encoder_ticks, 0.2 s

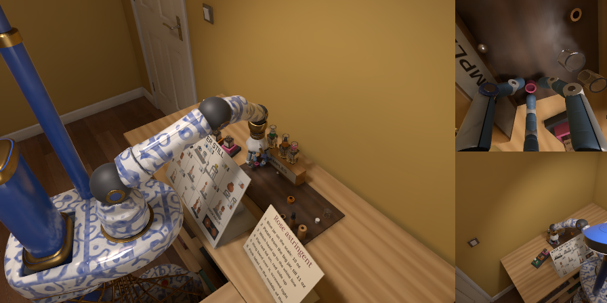R joints -8 66 30 71 -36 52 -99, 579 245 33, 0 -1 -100, -83 56 0, 29, tips 0 -21 147, 19 11 146, -20 11 147. Torso joints 570. Base. Camera 217 -645 978, 19 71 -68, 96 -29 -4
1952,2797,2395,2859,1635,2645,916,29,0,-21,147,19,11,146,-20,11,147,570,0,0,2048

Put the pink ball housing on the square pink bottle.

1951,2800,2393,2859,1634,2642,917,20,0,-16,147,15,8,146,-16,9,147,570,0,0,2048
